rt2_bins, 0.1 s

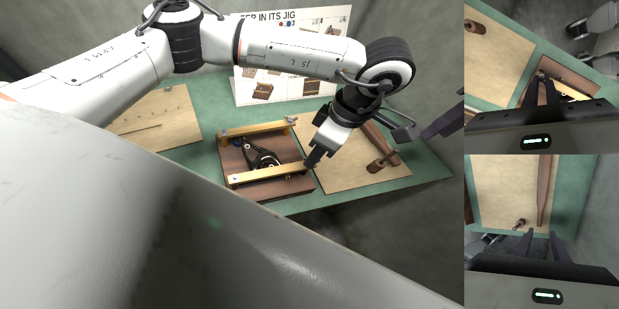R 629 -298 163, 0 0 -100, 61 -79 0, 44. L 431 -44 121, 0 0 -100, -97 22 0, 16. Base. Head 28 59. Camera 130 31 536, 46 24 -86, 46 -89 0

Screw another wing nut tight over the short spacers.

0 128 128 128 128 128 128 167 128 128 128 128 128 91 255 128 128 128 128 128
